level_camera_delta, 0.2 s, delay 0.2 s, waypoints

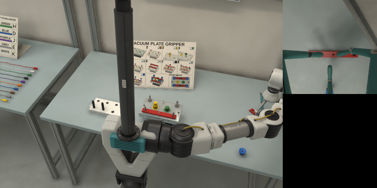R 668 1226 1105, -1 100 0, 3 0 -100, 46, tips 0 -29 167, 25 14 167, -25 15 168. Base. Camera 1246, -2 68 73, 100 2 0

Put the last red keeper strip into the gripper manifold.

R503506501500500499501t500500500i499500500m501500500 B500500500
